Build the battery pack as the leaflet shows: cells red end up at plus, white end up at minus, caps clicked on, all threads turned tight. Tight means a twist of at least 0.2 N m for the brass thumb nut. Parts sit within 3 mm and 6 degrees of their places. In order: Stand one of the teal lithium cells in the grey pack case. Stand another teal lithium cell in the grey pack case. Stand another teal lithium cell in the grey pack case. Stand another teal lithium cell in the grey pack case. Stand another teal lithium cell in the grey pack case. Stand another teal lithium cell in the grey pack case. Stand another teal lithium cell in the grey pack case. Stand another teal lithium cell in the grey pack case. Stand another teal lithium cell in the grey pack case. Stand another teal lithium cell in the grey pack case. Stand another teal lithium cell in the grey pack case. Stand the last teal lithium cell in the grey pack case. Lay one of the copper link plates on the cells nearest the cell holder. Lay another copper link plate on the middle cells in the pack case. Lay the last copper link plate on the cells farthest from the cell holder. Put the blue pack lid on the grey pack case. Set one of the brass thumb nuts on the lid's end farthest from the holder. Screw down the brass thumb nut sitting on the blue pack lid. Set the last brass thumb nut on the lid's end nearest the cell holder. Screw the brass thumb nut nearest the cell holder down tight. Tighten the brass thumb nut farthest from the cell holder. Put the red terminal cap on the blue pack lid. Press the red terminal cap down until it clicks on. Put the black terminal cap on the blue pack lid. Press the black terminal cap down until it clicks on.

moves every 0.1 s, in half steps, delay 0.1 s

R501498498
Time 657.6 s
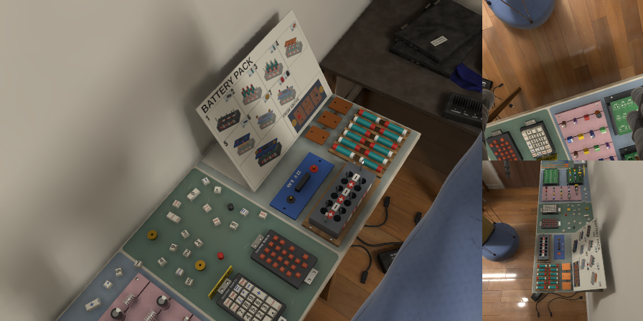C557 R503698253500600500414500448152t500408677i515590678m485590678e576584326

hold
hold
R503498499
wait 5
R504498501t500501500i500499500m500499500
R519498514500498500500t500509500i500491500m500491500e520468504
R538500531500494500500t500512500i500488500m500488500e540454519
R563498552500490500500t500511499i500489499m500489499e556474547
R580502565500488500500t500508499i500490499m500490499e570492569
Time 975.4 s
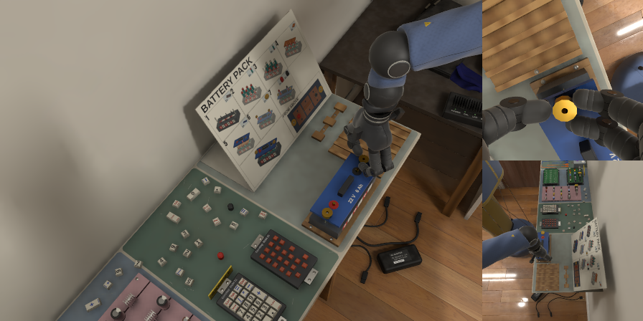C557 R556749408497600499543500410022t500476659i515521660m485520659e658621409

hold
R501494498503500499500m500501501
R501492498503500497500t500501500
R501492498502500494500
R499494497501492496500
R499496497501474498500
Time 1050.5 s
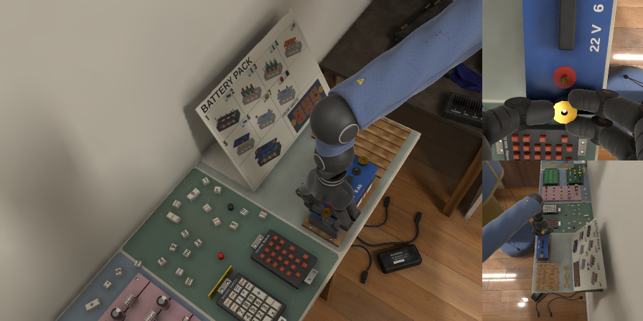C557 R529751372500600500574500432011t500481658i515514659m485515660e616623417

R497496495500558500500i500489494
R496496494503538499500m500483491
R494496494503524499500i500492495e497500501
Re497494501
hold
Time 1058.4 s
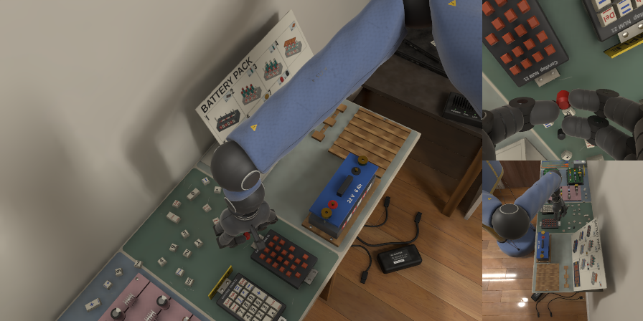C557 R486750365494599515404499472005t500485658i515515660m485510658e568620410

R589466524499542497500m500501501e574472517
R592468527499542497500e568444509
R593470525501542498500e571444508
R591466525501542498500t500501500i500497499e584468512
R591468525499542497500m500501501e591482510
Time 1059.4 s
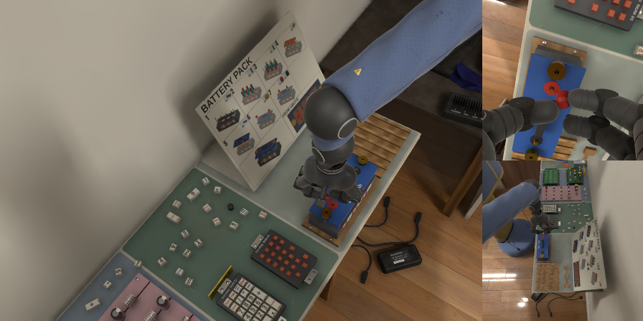C557 R532736379505599514409498542006t500484659i515515660m485512660e609606415

R520518504501510498500e518518504
R504522499e505518504
R501510498
Rt500502499i500497499m500499500
hold
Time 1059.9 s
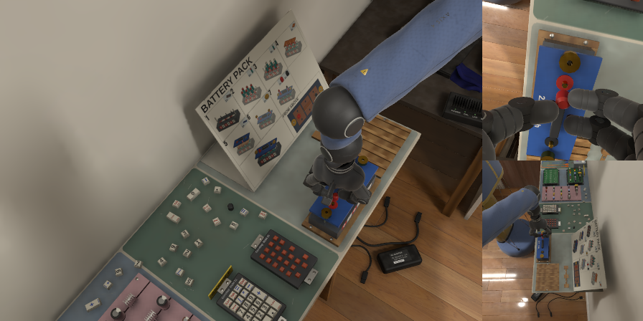C557 R536740381507599514412499548007t500484659i515515660m485512660e614608416

hold
R496518499
R494536500
R496534501t500501499i500498499
R498522499m500501500
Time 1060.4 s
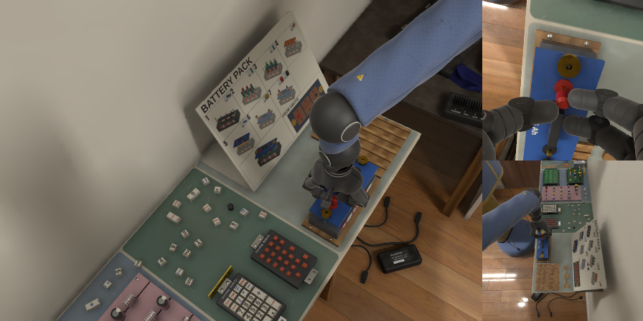C557 R535745381507599514412500548006t500484659i515514660m485511660e612611416

R499510496
hold
Rt500502499
Ri500497499m500499500
R501498498i500498499
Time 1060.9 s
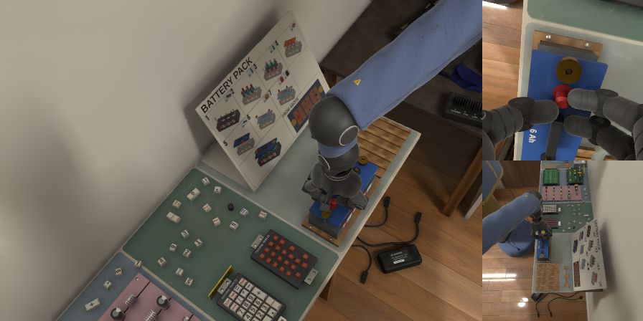C557 R535747381507599514412499548007t500484658i515514660m485512660e612614417

Rt500501500i500499500m500499500
Rt500499500i500501500m500501500
Rt500497500i500502500m500503500
Rt500496500i500504500m500505500
Rt500495500i500505500m500506500
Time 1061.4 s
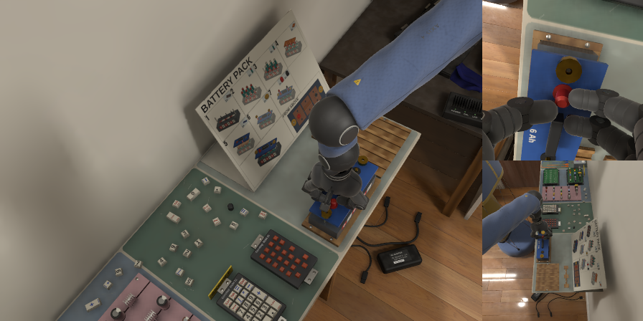C557 R535748381507599514412499548011t500482659i515516661m485514660e612614417

Rt500497500m500505500
Ri500502500
hold
hold
R499494497m500501500
R499478497
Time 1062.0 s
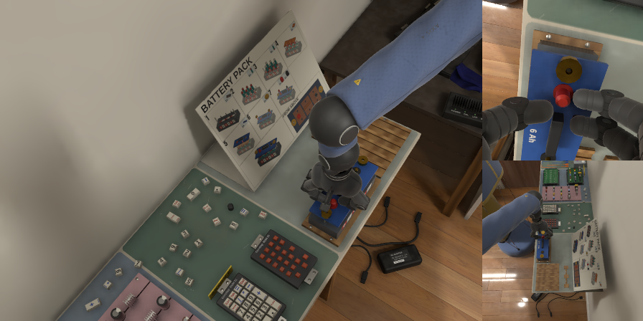C557 R535748381507599514412499548018t500479658i515520661m485519660e612614417

R496462499500502500500e513478498
R489468503497504503500e518482497
R479482508492508506500
R468498515487512506500
R462508521486514510500
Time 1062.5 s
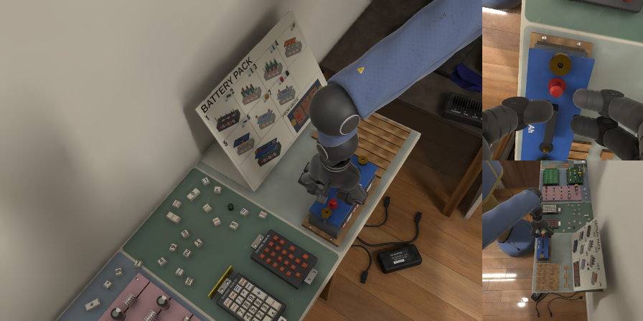C557 R532742382505599509414499552019t500479659i515520661m485520660e615611416

R465514516486514510500
R477514512491510508500
R489518503
R496522499
R499520497
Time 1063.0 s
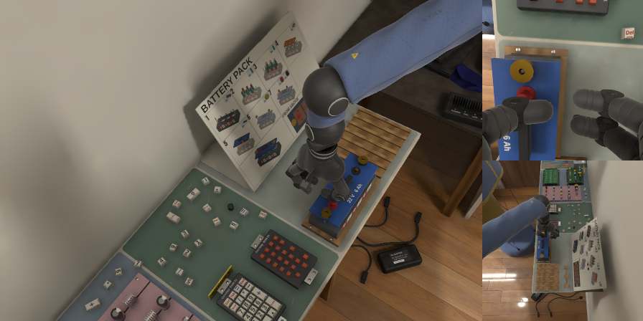C557 R525747386500600501419499559019t500479659i515520661m485520660e618617417

R501520496e504512501
R501526496e504514501
R501528498
R500528500t500499503
R501526498t500499504
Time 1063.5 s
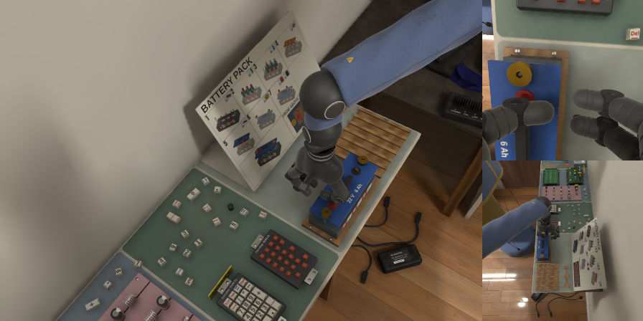C557 R525748386501600499419502559018t500480656i515520661m485520660e616617417

hold
Rt500499504
Rt500500505
R501518496506500508500
R501510496t500500505
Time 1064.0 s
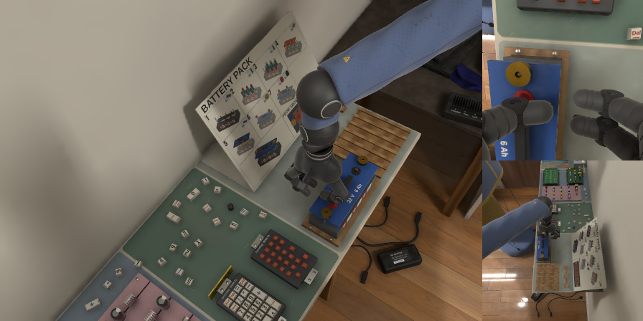C557 R525748386503600498419503559018t500479658i515520661m485520660e615617417

R501502496
R501494496
R504484495
R506474494
R514474488501494503500t500500497
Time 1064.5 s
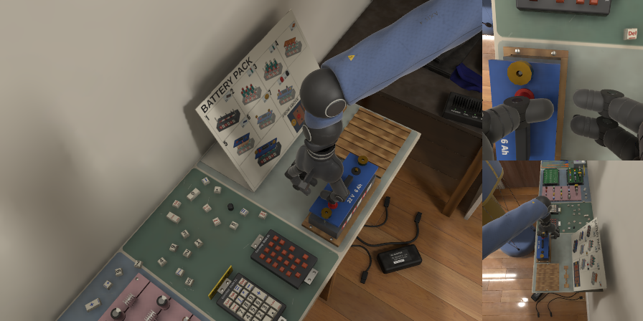C557 R525747386500600500419501559019t500479662i515520661m485520660e618616417

R524484483502488501500e526490498
R534492479500486500500e528494496
R538496479500484500500
R531510483501488498500
R516522488501494498500
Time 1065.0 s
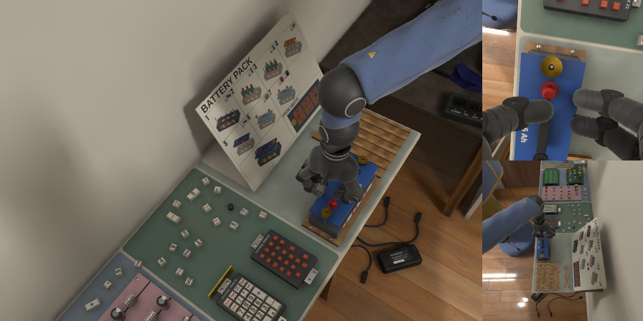C557 R534743382499600500413499549018t500479659i515520661m485520660e626615416

R504528493
R501526496
R501514496
R501502498500498500500
hold
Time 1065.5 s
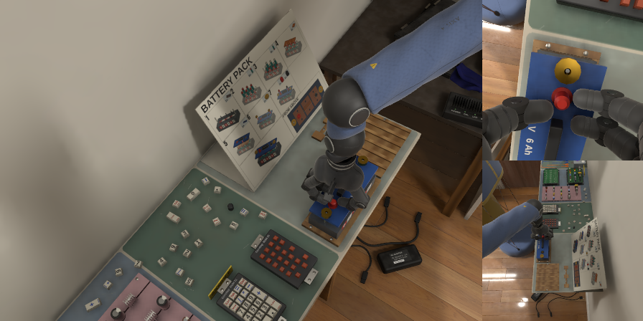C557 R535749381500600500412500548018t500479659i515520661m485520660e625618417

R501498498500500500500
Rt500504499i500495499m500496500
R499498497t500505499i500494499m500495500
Rt500505500
Rt500503500i500497500m500496500
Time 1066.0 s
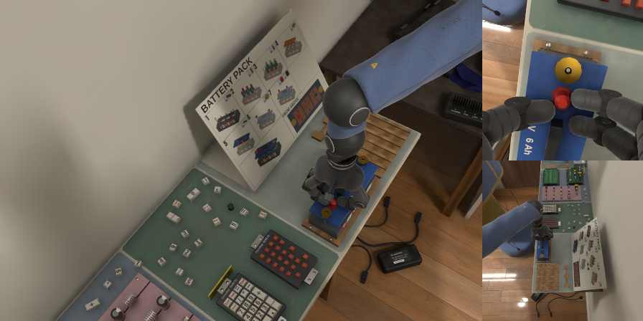C557 R535749381500600500412500547011t500482658i515516660m485516660e625618417

Rt500499499i500500499m500500499
Rt500501498i500498499m500499499
Rt500502498i500498498
R499494496t500502499i500498499
R499490496t500501500i500498500
R499488497
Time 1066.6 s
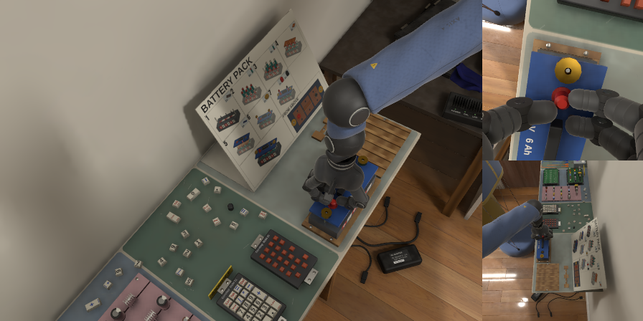C557 R535749381500600500412500547009t500483658i515515660m485514659e625618416

R501490498
R501492498t500502499
R499492497i500498499m500499500
hold
hold
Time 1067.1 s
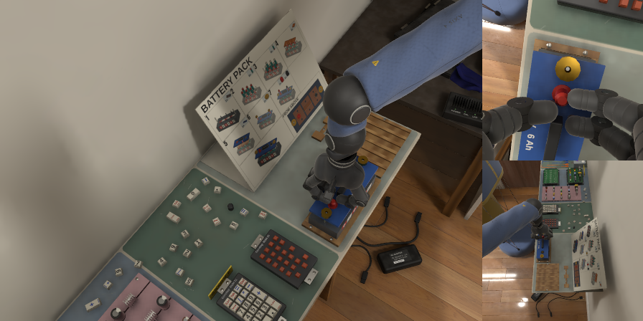C557 R535747381500600500412500547008t500483658i515514660m485514659e626617416

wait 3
Rt500501500i500499500
Rt500499500i500501500m500501500
Rt500498500i500503500m500503500
Rt500496500i500504500m500504500
Rt500497500i500504500m500504500
Ri500503500m500503501
Rm500502501
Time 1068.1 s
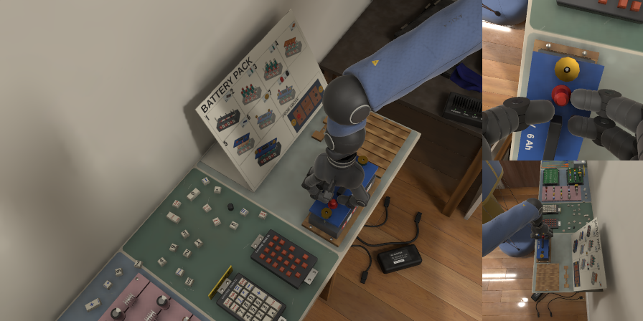C557 R535747381500600500412500547016t500480658i515518660m485517659e626617416

R501494496m500502501
R499476496e505484497
R494458498
R479460500502496501500
R461474502503490499500
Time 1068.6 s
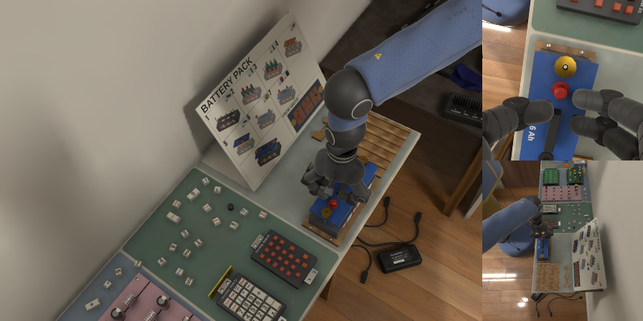C557 R533741381499600501411499546017t500479658i515519660m485519660e625613416

R439494506503484497500
R421510510505480497500e411500503
R408516512507476498500e401500500
R401516513509474499500e398504497
R398518511508474501500e397506492
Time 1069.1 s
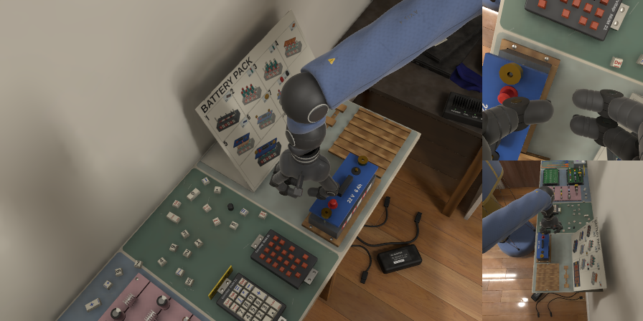C557 R511744385502600505404500528017t500479658i515519660m485519660e600612416

R397516513508474501500
R399518514508474501500
R399518514508474501500
R399518514508474501500e410510480
R401518513510476503500
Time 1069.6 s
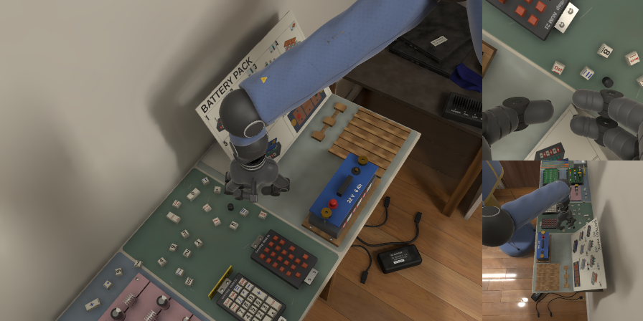C557 R483749389501599511400500503017t500479658i515519660m485519660e572614411

R419524510508480502500
R441530508506484502500
R467530504503490503500
R489528501503496503500
R498516499
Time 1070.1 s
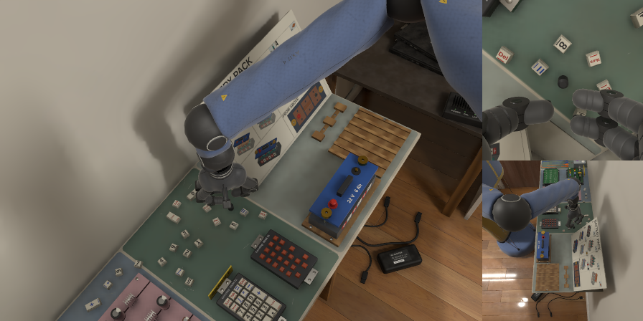C557 R469758391498599515400500491017t500479658i515519660m485519660e560619407

R499502497
hold
hold
R500514500
R500528500e494522500
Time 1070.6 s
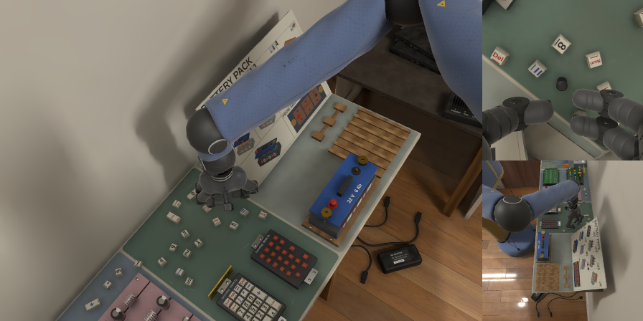C557 R469760391497599516400499491017t500479658i515519660m485519660e560621407

R500536500e490526499
R500536500e492528499
R500530500e490522497
R499520497e494518498
R501508496
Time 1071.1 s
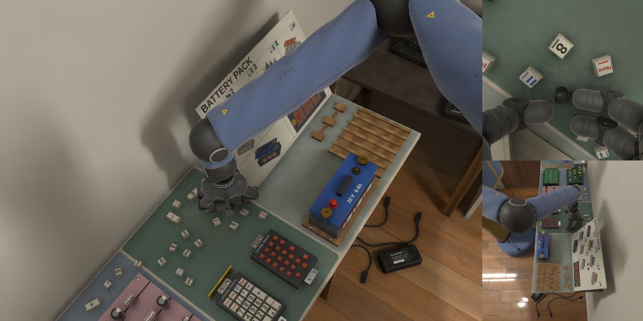C557 R468769392498599515400499491017t500479658i515519660m485519660e557626407

hold
hold
hold
Rt500504500i500496500m500496500
Rt500505500i500495500m500495500
Ri500495500m500495500
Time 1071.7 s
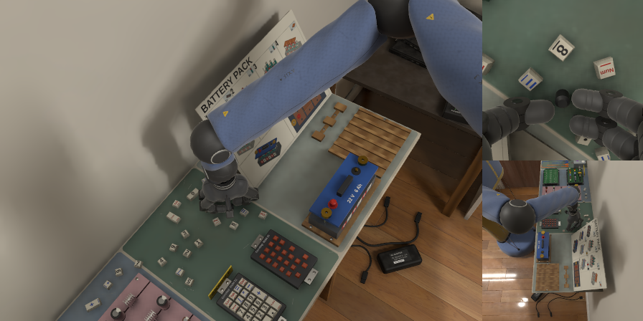C557 R469769392497599516400499491012t500482658i515516660m485516660e557626407

Rt500499500i500499500m500499500
Rt500501499i500498499m500499499
Rt500503498i500497498m500498498
R499494497t500505498i500496498m500497498
R499476497
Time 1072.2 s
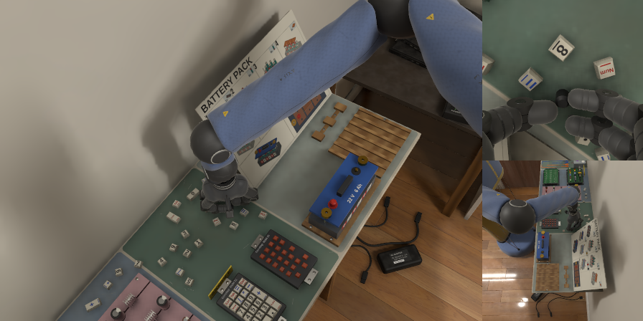C557 R469769392497599516400499491008t500484658i515515660m485513658e558626407

R501456498m500498500
R503448497500496500500i500495498
R507448498500492500500
R521462498501482498500t500504498m500499500e523470505
R535476503501470498500e537472510
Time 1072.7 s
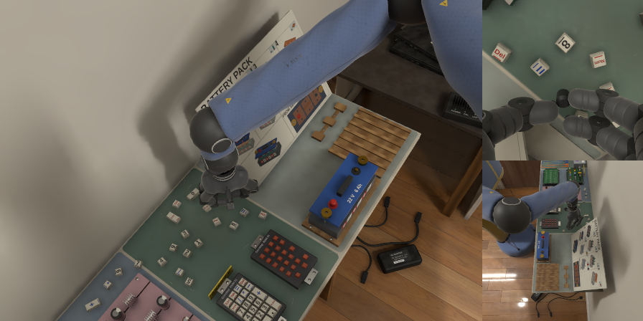C557 R471757392496599516401499483006t500484658i515515660m485511658e562618408

R549480503500458500500
R560478504500448500500
R568478505500442500500t500504499
R568480503499440497500t500503499
R566478504499442497500i500495498e598506521
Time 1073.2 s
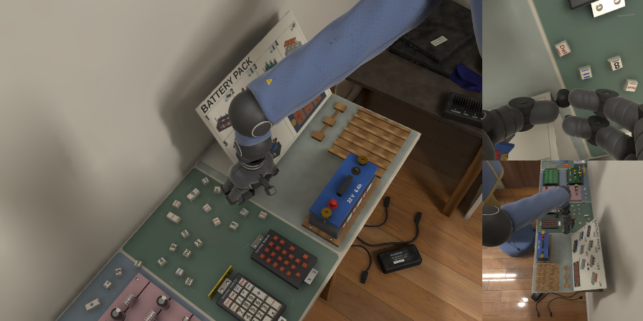C557 R487752394490599512421499438006t500485659i515515660m485511658e583611413

R566478504500442500500i500496498e603512518
R568478505500440500500t500502499m500501501e598498510
R568478505500440500500e589488503
R566476504500442500500i500497499e596506503
R566478504501440498500t500501499m500501501e602520503
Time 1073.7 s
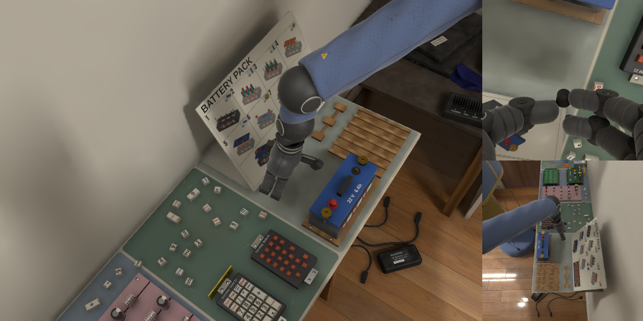C557 R505747396484599505467499406006t500485659i515515660m485511659e611610416

R568480505499440497500
R567478507498440499500
R565476506500442500500m500501500
R566476504501442498500i500498499e567486488
R564478504501440498500e569502488
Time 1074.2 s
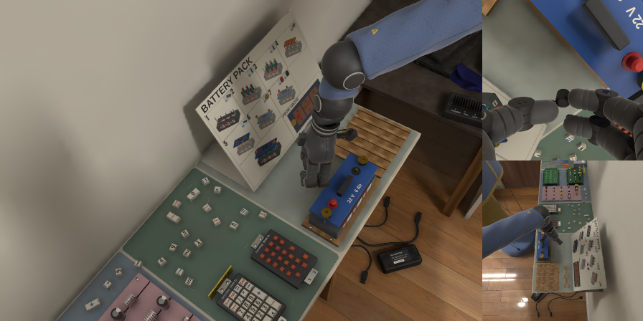C557 R522742398484599496517499401007t500484659i515515660m485512660e630610415

R563478506500440500500e573522488
R566478504500440500500t500502499i500497499
R566478504501442498500
R563478506501444498500m500499500
R556480503501446498500
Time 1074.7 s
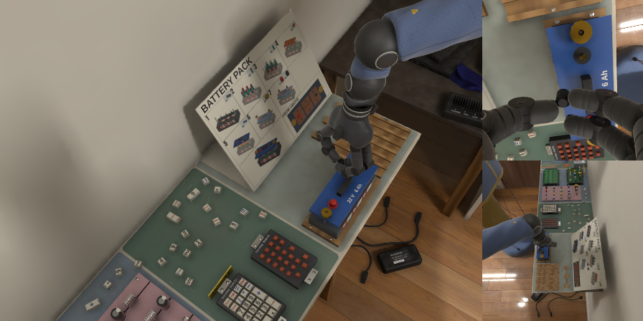C557 R542736400489599488571500430007t500484659i515515661m485513660e652610410

R547492503501454498500e538520491
R537506501501466498500e525528495
R523520501501480498500
R508522501501492498500m500501500
R501514498i500498499
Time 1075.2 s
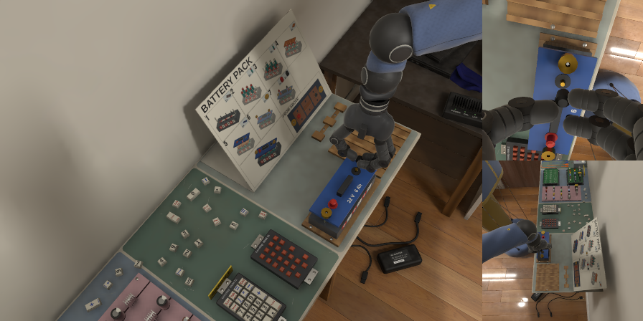C557 R551738401493599486588499452007t500484659i515515661m485512660e658614409

hold
R499496496500500500500
R499496496i500497499
hold
Rm500499500
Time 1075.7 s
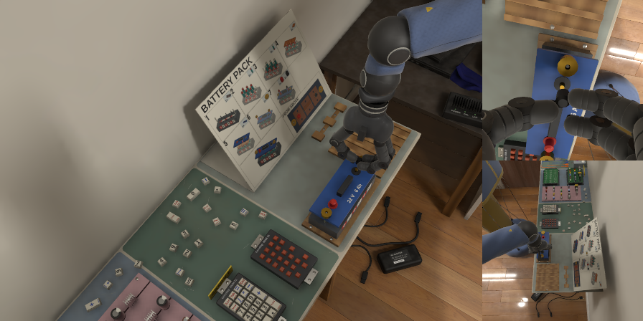C557 R551739401494599486588499452007t500484659i515515661m485513660e657615409

hold
hold
hold
R496518494i500498499m500501500
R494536492
R496536492
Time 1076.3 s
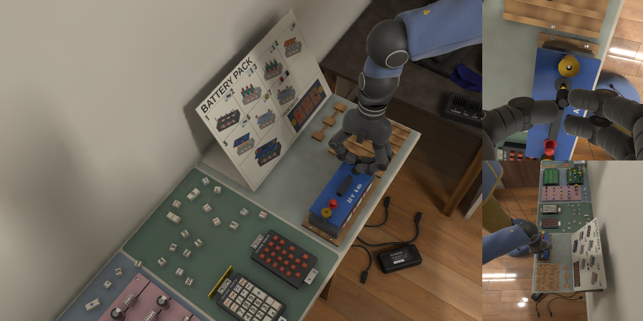C557 R551744400494599485588498452007t500484659i515515661m485512660e655617410

R497524497
R501510496
R501500496
Ri500497499
hold
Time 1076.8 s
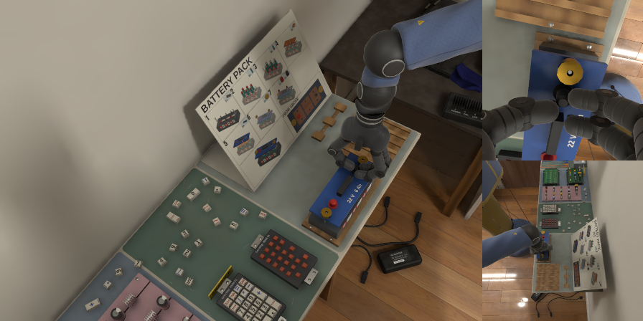C557 R550747400494599486588499452007t500484659i515515661m485513660e654618410

Ri500498499
Rt500501500i500499500
Rt500499500i500501500m500501500
Rt500497500i500502500m500503500
Rt500496500i500504500m500504500
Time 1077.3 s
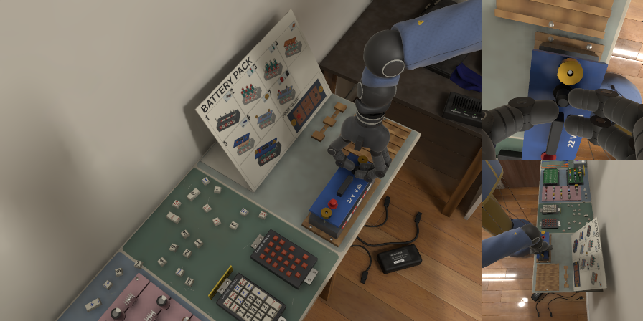C557 R550747400494599486588499452008t500484659i515515661m485513660e654618410

Rt500495500i500505500m500505500
Rt500497500
Ri500502499m500503500
Ri500500499
hold
R499494497
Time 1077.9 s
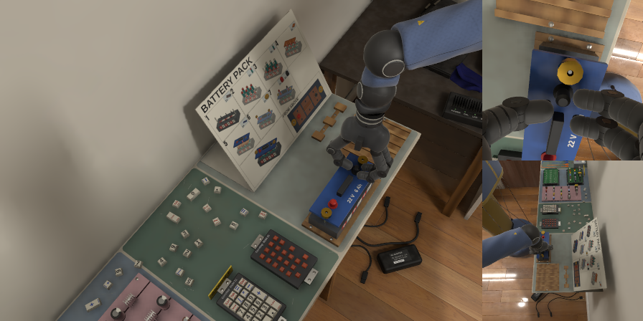C557 R550747400494599486588499452018t500479659i515520660m485519660e654618410

R499478497
R501462496e508482494
R509468490505504497500
R519484485508508494500
R532500479511512491500
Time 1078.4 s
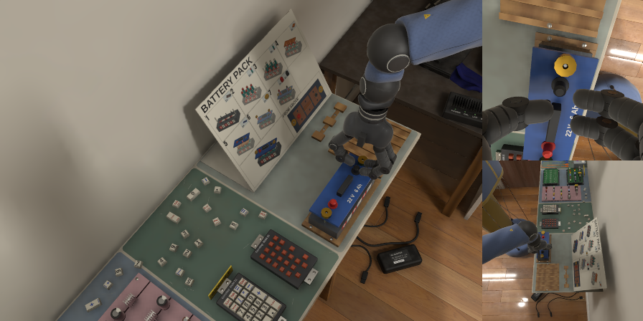C557 R552742399494599488587499450018t500479659i515520660m485519660e656615409

R540510475516516490500
R535514477513514492500
R524516485509510492500
R511520491
R504524495
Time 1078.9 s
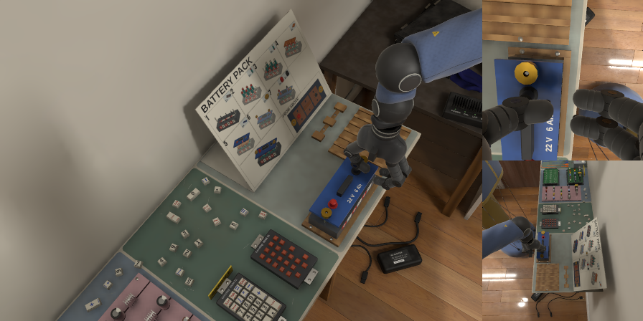C557 R560746395501600499580499441018t500479659i515520660m485519660e657617409

R501522496502500501500
R501520496e497508501
R501524496
R501528496
Rt500498503
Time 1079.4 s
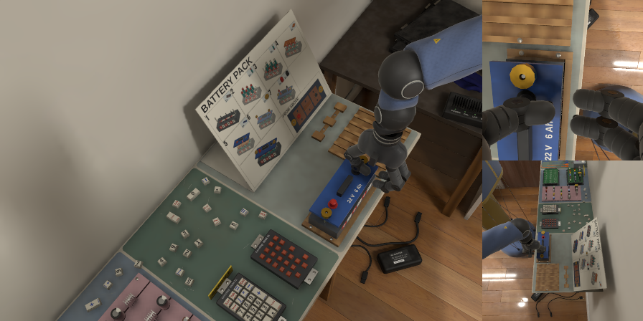C557 R560748395498600502580503440016t500481656i515520660m485519660e658618409

R504526495t500497504
Rt500496505
Rt500496506
R504524495t500495506
R504518495t500495507
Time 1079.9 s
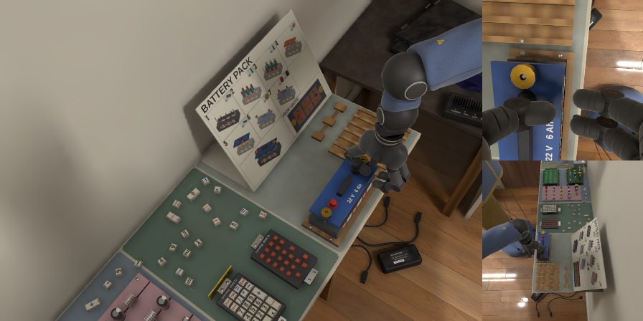C557 R560748395496600503580505440016t500481656i515520660m485519660e659618409

R504510495t500494507
R501502496
R501494496t500495505
R499484497
R494474500497498495500
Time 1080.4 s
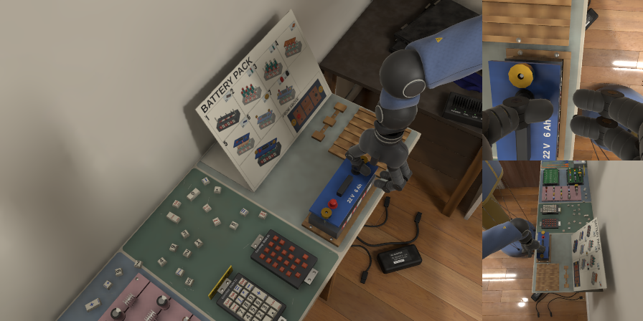C557 R561747395499600501580501441021t500477662i515520660m485519660e658617409

R482476505497494497500t500500499
R472484508499490497500t500503496
R466490514501484498500e467488511
R460494519502482501500e465490510
R470508514502488501500t500501499e474500509
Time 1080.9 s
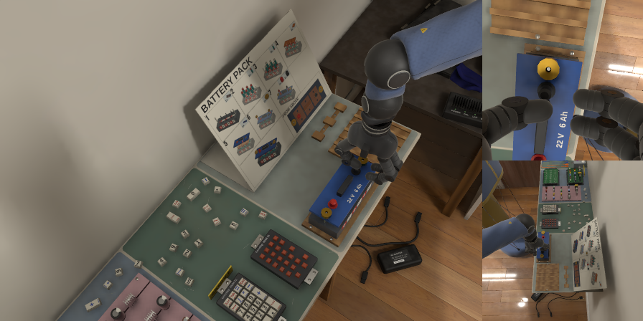C557 R554743398500600500586500448019t500478659i515520660m485519660e652614411

R484524505500494500500
R494528500
R498524499
R501514498
hold
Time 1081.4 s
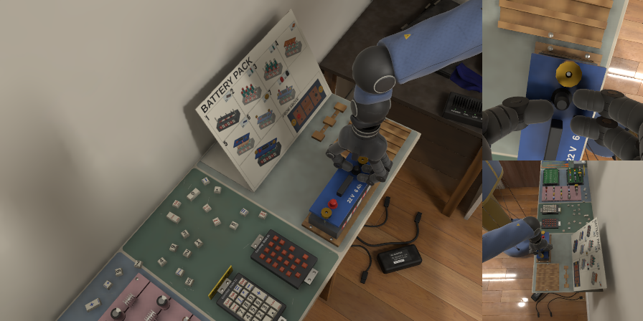C557 R551750400501600500588499452018t500479659i515520660m485519660e646616413

hold
Rt500504500i500496500m500496500
Rt500505500i500495500
Ri500495500m500496500
Rt500499499i500500499m500501500
Rt500500498i500500499m500500499
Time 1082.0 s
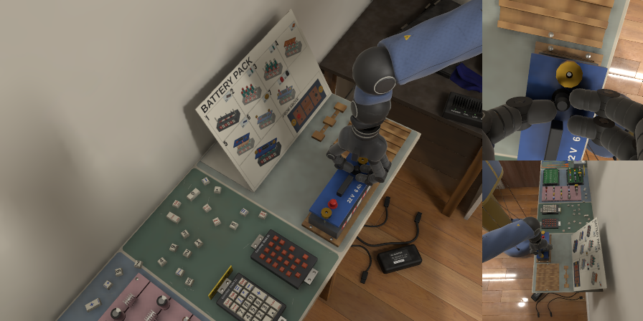C557 R551750400500600500588500452012t500482659i515516660m485516660e646617413

Rt500502498i500499499m500499499
R499496496
R499494496t500503499i500498499m500498500
R499490497
R499490497t500503499i500498499m500498500
R501490498i500497499
R501490496t500501500i500498500m500500501
